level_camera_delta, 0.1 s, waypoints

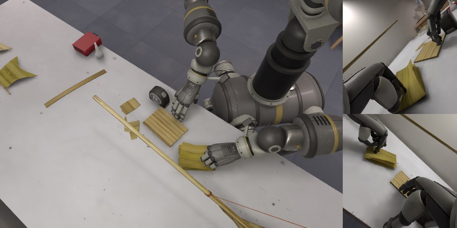R 66 692 405, 1 100 -3, -62 -2 -79, 75, tips 13 -4 105, 18 83 106, 3 83 106, -11 84 102, -23 81 89. L 114 698 233, -41 91 -7, 90 41 15, 0, tips 18 -37 67, 16 -34 102, 5 -36 62, -8 -33 55, -18 -32 50. Camera 1466, 1 87 49, 100 -1 0

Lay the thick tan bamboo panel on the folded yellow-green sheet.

R457498469500499499506t500482492i500514494m500518493r500517494l499516491 L503507499499500500500t500500500i502505497m500500500r500500500l500500500
